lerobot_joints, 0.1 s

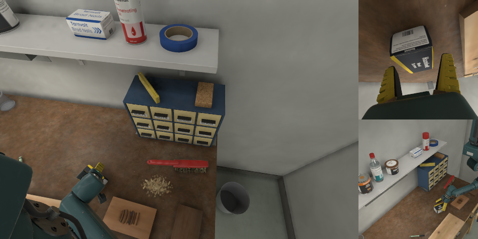R joints -153 -53 36 105 2 -52 -4, -234 180 950, -54 24 -81, -41 -91 0, 92. Torso joints 643. Base. Camera 189 70 1668, -9 55 -83, 99 16 0
{"j1.pos": -152.8, "j2.pos": -52.7, "j3.pos": 35.5, "j4.pos": 105.0, "j5.pos": 2.2, "j6.pos": -51.6, "j7.pos": -3.7, "grip.pos": 100, "t1.pos": 642.9, "forward.pos": 0.0, "left.pos": 0.0, "turn_left.pos": 0.0}

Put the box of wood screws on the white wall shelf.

{"j1.pos": -152.8, "j2.pos": -52.1, "j3.pos": 34.9, "j4.pos": 104.1, "j5.pos": 2.2, "j6.pos": -50.8, "j7.pos": -3.8, "grip.pos": 100, "t1.pos": 642.8, "forward.pos": -0.1, "left.pos": 0.0, "turn_left.pos": 0.0}
